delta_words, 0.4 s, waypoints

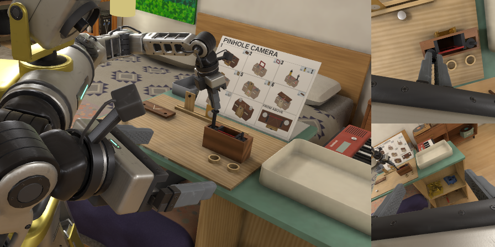R 8 274 445, 66 33 68, 67 15 -73, 110. L 142 523 1208, 30 94 14, 42 0 -91, 7. Base. Camera 684, 4 44 90, 100 -9 0

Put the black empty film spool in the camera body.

R right 0 L down 36 close 7 B500500500
